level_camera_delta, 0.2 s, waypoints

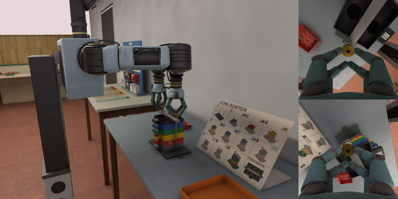R 130 342 1052, 0 100 0, -100 0 8, 23, tips 19 -20 130, 19 19 131, -19 6 126, -19 -6 126. L 50 342 1191, 0 100 0, -56 0 -83, 23, tips 18 19 131, 19 -20 131, -19 -6 127, -19 6 127. Base. Camera 567, -1 25 97, 100 2 0

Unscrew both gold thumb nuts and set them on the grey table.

R490500498500436500485t500513495i500481493m500495498r500505498 L497500491500435500485t500487496i500520493m500506497r500494497
